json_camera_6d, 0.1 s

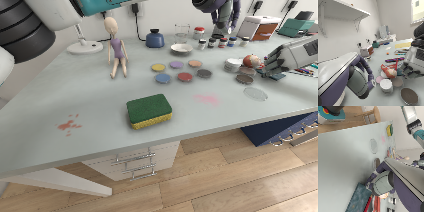R 377 -111 372, -1 17 99, -97 25 -6, 0, tips 15 41 122, 17 53 120, 6 35 80, -8 30 71, -17 31 63. L 227 -232 332, 54 59 60, -57 78 -26, 0, tips 17 -40 104, 20 -52 101, 7 -34 78, -8 -30 71, -17 -31 63. Camera 209, 0 -68 -73
{"right": {"position": [0.377, -0.111, 0.372], "rotation": [0.254, 0.954, -0.160, -0.967, 0.248, -0.056], "gripper": 0.000, "thumb": [0.015, 0.041, 0.122], "index": [0.017, 0.053, 0.120], "middle": [0.006, 0.035, 0.080], "ring": [-0.008, 0.030, 0.071], "little": [-0.017, 0.031, 0.063]}, "left": {"position": [0.227, -0.232, 0.332], "rotation": [0.620, 0.197, -0.759, -0.567, 0.781, -0.261], "gripper": 0.000, "thumb": [0.017, -0.040, 0.104], "index": [0.020, -0.052, 0.101], "middle": [0.007, -0.034, 0.078], "ring": [-0.008, -0.030, 0.071], "little": [-0.017, -0.031, 0.063]}}

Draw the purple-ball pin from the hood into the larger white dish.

{"right": {"position": [0.382, -0.111, 0.374], "rotation": [0.255, 0.953, -0.161, -0.967, 0.249, -0.057], "gripper": 0.000, "thumb": [0.016, 0.046, 0.120], "index": [0.018, 0.049, 0.119], "middle": [0.007, 0.033, 0.079], "ring": [-0.008, 0.030, 0.069], "little": [-0.017, 0.031, 0.064]}, "left": {"position": [0.227, -0.232, 0.331], "rotation": [0.621, 0.196, -0.758, -0.566, 0.782, -0.261], "gripper": 0.000, "thumb": [0.018, -0.042, 0.102], "index": [0.020, -0.050, 0.101], "middle": [0.007, -0.034, 0.078], "ring": [-0.008, -0.030, 0.070], "little": [-0.017, -0.031, 0.063]}}
